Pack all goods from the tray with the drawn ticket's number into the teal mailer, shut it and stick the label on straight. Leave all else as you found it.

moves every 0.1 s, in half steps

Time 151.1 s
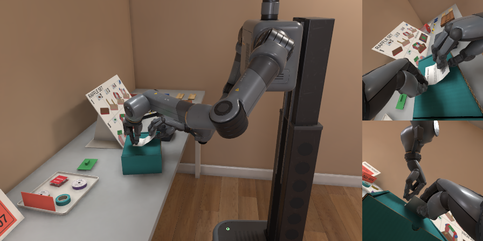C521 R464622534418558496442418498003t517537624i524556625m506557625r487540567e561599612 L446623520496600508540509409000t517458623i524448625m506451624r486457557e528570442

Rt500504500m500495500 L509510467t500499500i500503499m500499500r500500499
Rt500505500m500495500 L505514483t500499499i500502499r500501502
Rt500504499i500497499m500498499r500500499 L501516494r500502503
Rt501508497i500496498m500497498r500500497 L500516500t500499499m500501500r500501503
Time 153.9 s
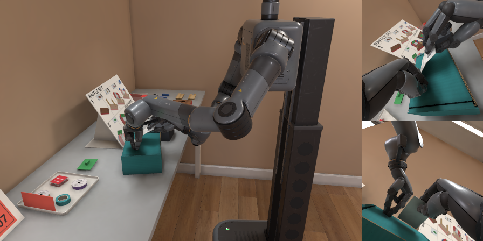C521 R463614534406534495466406499000t517540623i524552625m506552624r487542557e555597613 L447627516497600508540509409000t517458622i524447625m506450624r487458559e530570440

Lt500496499i500504499m500502499r500500499
Lt501493497i500506498m500503498
Lt501493498r500499498
Lt501492498
Lr500499499
Lr500500499
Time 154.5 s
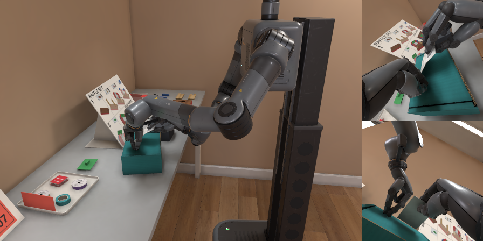C521 R463614534406535495465406499000t517540623i524552625m506552624r487542557e555597613 L447627516497600508540509409000t517458623i524448625m506451624r486457557e530570440

R500500502 Lr500500499
hold
Lt501499500i500503499m500500501
Lt500500499i500502499m500500501r500500501
L498498500m500500499r500501503
L496488497t500498499i500503499m500501499r500501504
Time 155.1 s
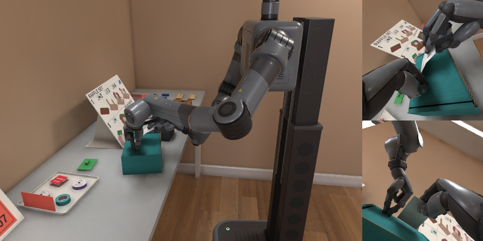C521 R463614535406535495465406499000t517540623i524552625m506552624r487542557e555597613 L447626516497600508540508409000t517459622i524448625m506450624r487458558e530570440

L492474497t501493498i500505498m500503498r500501502
L488464498t501491498i499506498r500500499
R496500499500498500500 L483464503r500499498e482482499
R490502496500494500500 L480472511r500499498
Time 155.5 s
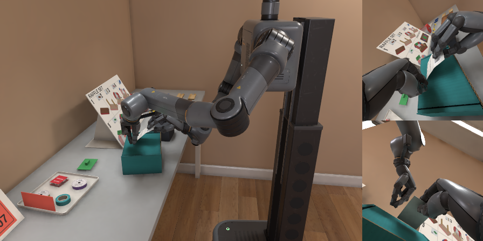C521 R462614534406535494465406499000t517540623i524552625m506552624r487542557e555597613 L444619516497600508540509409000t517458623i524448625m506451624r487458558e528568440

R486504498500494500500 L475478516r500499498
R484506497500492500500 L475484518
R483506495500492500500 L481488517t501496498i500505498m500502499r500499498
R485506496500492500500 L491494509t500500499i500502499m500499500r500501500
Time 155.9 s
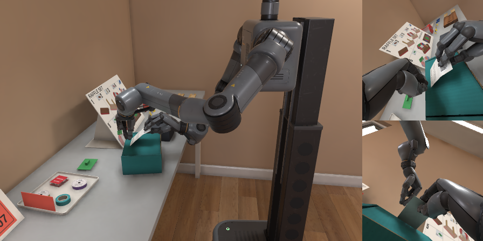C521 R458615533407534489466406497000t517540623i524552625m506552624r487542557e552596614 L440616520497600508540509409000t517458623i524448625m506451624r486457556e523567443

R490510496500494500500 L497496506m500499500r500501502
R500514498500496500500 L499502504m500501500r500502504
R508518499 L501506506m500501500
R512522502 L502510511
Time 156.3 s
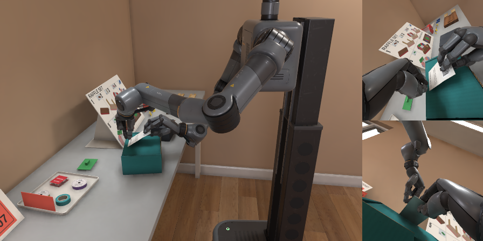C521 R459618533407534487466406496000t517540623i524552625m506552624r487542557e550595614 L440617521497600508540509409000t516459622i524448625m506450624r487459560e523567444

R512524500 L502510511r500500501
R510522500 L501508508r500500501
R508518501
R506514501 L502502502
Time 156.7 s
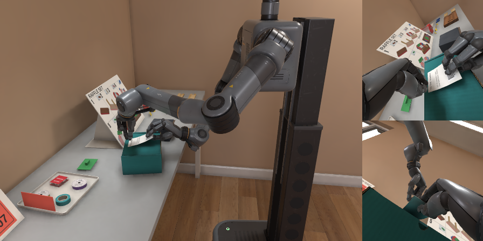C521 R461623533407534487466406496000t517540623i524552625m506552624r487542557e551596613 L440618523497600508540509409000t516459622i524448625m506450624r487459561e523568445

R504508501
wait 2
Lt501498500i500503499
R500500500
L499502506
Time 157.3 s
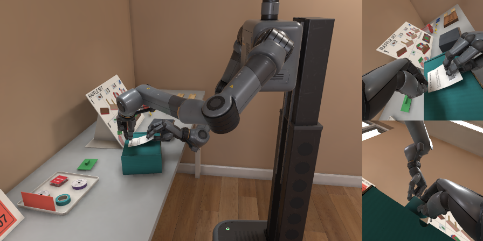C521 R461624533407534487466406496000t517540623i524552625m506552624r487542557e551596612 L440618523497600508540509409000t517459623i524448625m506450624r487459561e523568445

L501506518
L501512533
R500500500 L501520543
L502524541
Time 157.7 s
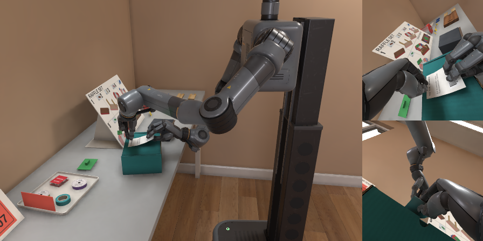C521 R461624533407535487466406496000t517540623i524552625m506552624r487542557e551596612 L440621529497600508540509409000t517459623i524448625m506450624r487459561e521570449

R498502500 L500526524
L501524508i500502499
L502522500
L502518500
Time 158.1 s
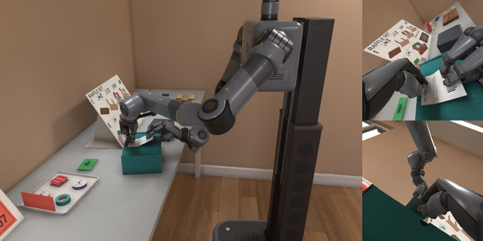C521 R461624533407534487466406496000t517540623i524552625m506552624r487542557e551596612 L440626532497600508540509409000t517459623i524448624m506450624r487459561e521572452

R500500500 L500518500t500497499i500503499m500501499r500500501
L500520500
R498502500 Lt500493498i500505499m500503499r500500499
L500520500t501492497i500506498m500504498r500500497
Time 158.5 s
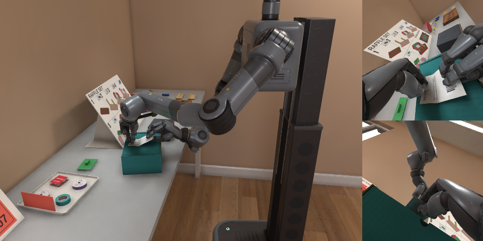C521 R461624533407534487466406496000t517540623i524552625m506552624r487542557e551596612 L440626532496600508540509409000t517459623i524448625m506451624r487459561e521572452

hold
Lr500499497
L500520500i500505498
Lt500493497i500504498m500502499
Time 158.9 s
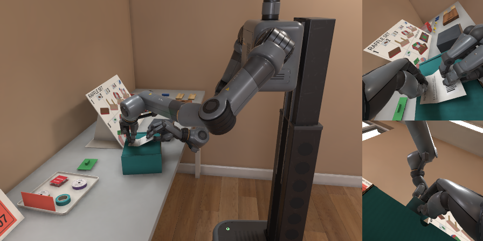C521 R461624533407534487466406496000t517540623i524552625m506552624r487542557e551596612 L440626532496600508540509409000t517458622i524448625m506452623r487458558e521572452

Lr500499499
hold
R496498499501500496500t501505499i500497499m500498499
R494496499501498492500t500501500i500499500m500499500 L500520498t500494498i500504499
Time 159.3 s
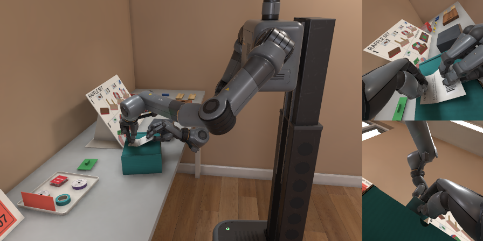C521 R461624533407535487465406496000t516540623i524552625m506552624r487542557e551596612 L440627532496600508540509409000t517459622i524448624m506451623r486457557e521572452

R492494501502498490500t500499500i500501500m500501500 Lt501493498
R488492500502500488500t500498500i500502500m500502500 L501520496
R488494500503502484500t500498500i500503500m500503500 Li500505498
R490496500503500480500t500497500i500503500m500504500 Lt501493498
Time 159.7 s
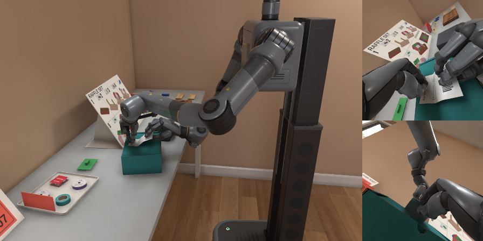C521 R459622533411544487457410494000t517538624i524554625m506554624r487542557e553596614 L440627532496600508539509409000t517458622i524448625m506451623r486457557e521572452

R492496501504500476500t500490500i501510500m500509500r500499504
R492496501504500472500t500488499i501510500m500509500r500498506
R498496500504500472500t500488499i501507499r500499507
R508494501502500474500t500491499r500500506
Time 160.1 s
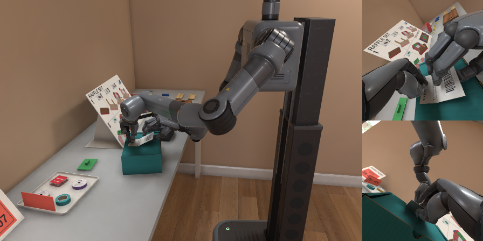C521 R459622533421560489440420492020t517527623i525564625m506563624r487540562e557597615 L440627532496600508539509409000t517457622i524448625m506451623r486457557e521572452

R510494502501500480500t500499500r500500504
R504498501t500504501
Rt500506501
hold
